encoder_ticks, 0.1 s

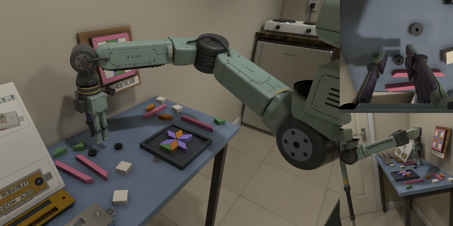R joints 9 106 -94 82 -73 89 146, 712 312 61, -1 -1 -100, -96 -29 1, 36. Torso joints 549. Base. Camera 71 487 486, 71 -51 -48, -58 -82 2
2149,3258,980,2984,1217,3062,3708,36,549,0,0,2048

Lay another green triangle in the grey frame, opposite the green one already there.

2025,3240,955,2818,1202,3075,3666,36,549,0,0,2048
